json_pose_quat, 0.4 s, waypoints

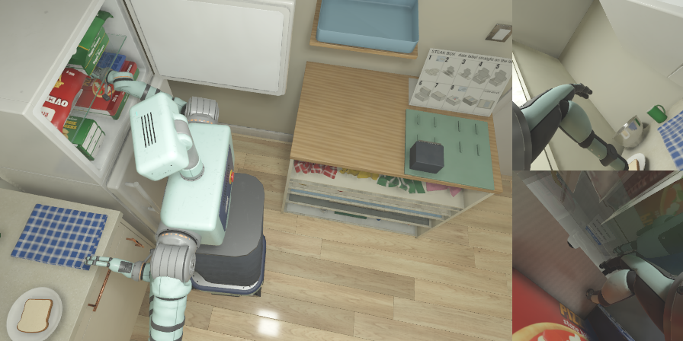R 573 -485 1236, 80 -24 -55, 53 -16 83, 50, tips 13 30 103, 18 96 102, 3 89 106. L 316 229 1114, 88 1 -47, -47 0 -88, 81, tips 13 26 94, 17 -104 94, 4 -104 95. Base. Camera -232 382 2250, 5 -44 -90, -100 -10 -1
{"right": {"position": [0.573, -0.485, 1.236], "rotation": [0.379, 0.707, 0.525, 0.282], "gripper": 0.050, "thumb": [0.013, 0.030, 0.103], "index": [0.018, 0.096, 0.102], "middle": [0.003, 0.089, 0.106]}, "left": {"position": [0.316, 0.229, 1.114], "rotation": [0.365, -0.608, 0.605, -0.362], "gripper": 0.081, "thumb": [0.013, 0.026, 0.094], "index": [0.017, -0.104, 0.094], "middle": [0.004, -0.104, 0.095]}, "base": [0.000, 0.000, 0.000]}

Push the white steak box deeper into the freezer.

{"right": {"position": [0.575, -0.485, 1.236], "gripper": 0.034, "thumb": [0.017, 0.047, 0.097], "index": [0.018, 0.096, 0.101], "middle": [0.003, 0.090, 0.106]}, "left": {"position": [0.316, 0.229, 1.115]}}
